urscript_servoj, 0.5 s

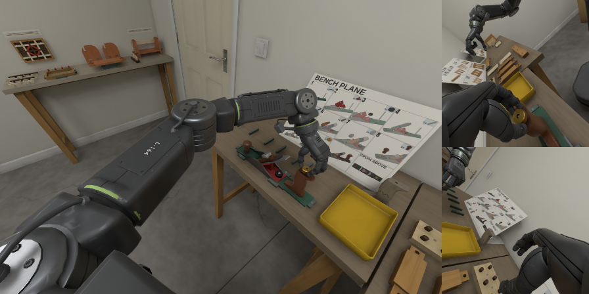R joints 133 116 -120 129 76 -47 7, 431 -399 1041, 41 9 -91, 89 19 42, 52, tips 11 7 104, 18 72 105, 3 72 105, -8 31 50, -17 32 45. L joints 90 10 -91 55 126 -77 -74, 555 -33 973, -1 0 -100, 40 92 0, 21, tips 11 -22 105, 21 -55 106, 5 -55 106, -9 -36 47, -18 -35 43. Torso joints 699. Base. Camera 127 36 1376, 65 35 -67, 47 -88 0
servoj([2.3202, 2.0169, -2.0907, 2.2560, 1.3318, -0.8172, 0.1213]) # right
rq_move(90) # right
set_thumb([0.011, 0.007, 0.104]) # right
set_index([0.018, 0.072, 0.105]) # right
set_middle([0.003, 0.072, 0.105]) # right
set_ring([-0.008, 0.031, 0.050]) # right
set_little([-0.017, 0.032, 0.045]) # right
servoj([1.5659, 0.1798, -1.5935, 0.9587, 2.2016, -1.3392, -1.2874]) # left
rq_move(190) # left
set_thumb([0.011, -0.022, 0.105]) # left
set_index([0.021, -0.055, 0.106]) # left
set_middle([0.005, -0.055, 0.106]) # left
set_ring([-0.009, -0.036, 0.047]) # left
set_little([-0.018, -0.035, 0.043]) # left
set_torso([0.699])
set_base([0.000, 0.000, 0.0000])

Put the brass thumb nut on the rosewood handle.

servoj([2.3179, 2.0207, -2.0951, 2.2525, 1.3329, -0.8107, 0.1135]) # right
rq_move(91) # right
set_little([-0.016, 0.031, 0.046]) # right
servoj([1.8238, 0.3653, -1.9540, 1.5408, 1.7529, -0.6590, 0.1102]) # left
rq_move(152) # left
set_thumb([0.012, -0.017, 0.105]) # left
set_index([0.020, -0.063, 0.105]) # left
set_middle([0.005, -0.061, 0.105]) # left
set_ring([-0.009, -0.034, 0.053]) # left
set_little([-0.017, -0.033, 0.047]) # left
set_torso([0.700])
